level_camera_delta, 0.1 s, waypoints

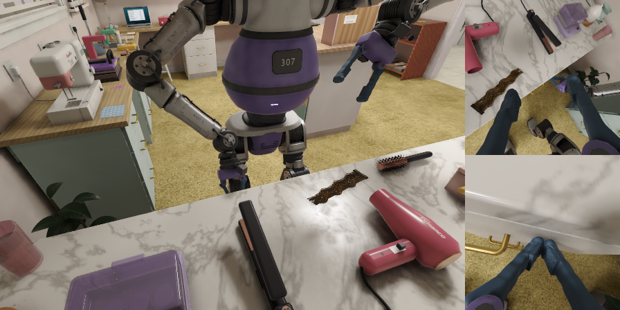R -3 600 513, 17 79 -59, -96 0 -27, 0. L 288 226 556, -54 70 -47, -81 -58 6, 70. Camera 694, -2 61 79, 100 3 0

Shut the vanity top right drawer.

R505500481499500500500 L500501500
